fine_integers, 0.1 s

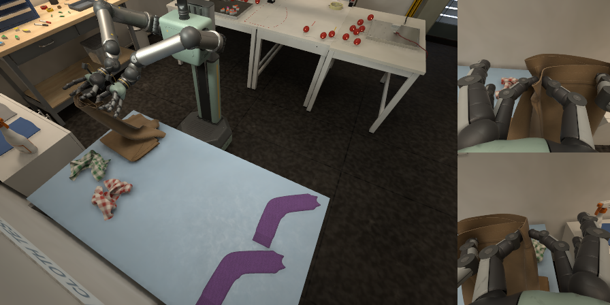R 823 -76 1150, 98 0 -18, 0 -100 0, 2, tips 0 -22 143, 23 78 145, 0 -2 143, -23 78 145. L 819 61 1137, 98 1 -19, 1 -100 -1, 1, tips 0 20 144, 23 -77 145, 0 2 145, -23 -77 146. Base. Camera 1204 968 1824, -52 -30 -80, -50 87 0
82271,-7562,114998,24164,98,20074,199,0,-2207,14348,2303,7764,14507,0,-239,14336,-2303,7775,14486,81942,6096,113662,-24135,-52,-19941,107,0,2035,14411,2303,-7748,14515,0,158,14477,-2303,-7741,14552,0,0,0

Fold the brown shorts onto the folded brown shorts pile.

83930,-7704,114086,24172,102,20062,0,0,-839,13863,2303,7771,14501,0,-2002,13213,-2303,7782,14479,83601,5944,112751,-24117,-21,-19986,0,0,556,13883,2303,-7753,14551,0,2256,13156,-2303,-7810,14486,-3,-10,0
